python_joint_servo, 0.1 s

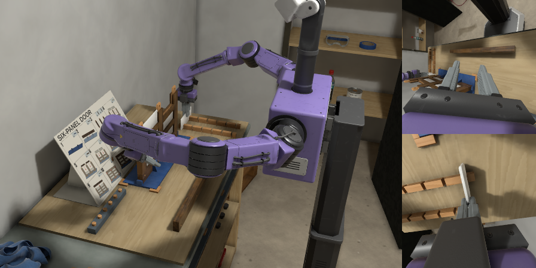R joints 102 42 38 54 -33 -74 -71, 597 -461 920, -1 -1 -100, 100 1 -1, 5. L joints 118 58 56 89 5 -109 41, 459 240 1122, -40 -59 -70, 12 73 -68, 40. Torso joints 830. Base. Camera -21 1411 1924, 24 -84 -49, -96 -29 3
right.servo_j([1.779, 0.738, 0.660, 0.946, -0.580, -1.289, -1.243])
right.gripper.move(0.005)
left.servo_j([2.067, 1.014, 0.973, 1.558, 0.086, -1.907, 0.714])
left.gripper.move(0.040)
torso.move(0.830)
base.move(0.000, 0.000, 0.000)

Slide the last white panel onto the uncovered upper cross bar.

right.servo_j([1.784, 0.740, 0.660, 0.948, -0.579, -1.291, -1.241])
right.gripper.move(0.000)
left.servo_j([2.067, 1.013, 0.973, 1.557, 0.086, -1.908, 0.714])
